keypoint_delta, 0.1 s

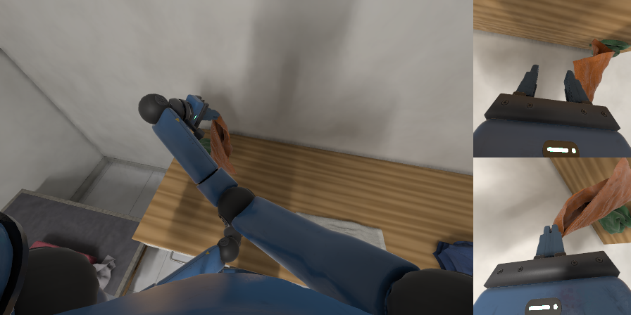R -79 453 506, 57 59 57, -50 80 -33, 3. L 34 757 309, 28 41 87, -95 0 31, 52. Base. Head 3 54. Camera 1758, 0 81 58, 100 0 0

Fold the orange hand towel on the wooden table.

R493500501499502498503495501 L500500500 B499493501 E500500
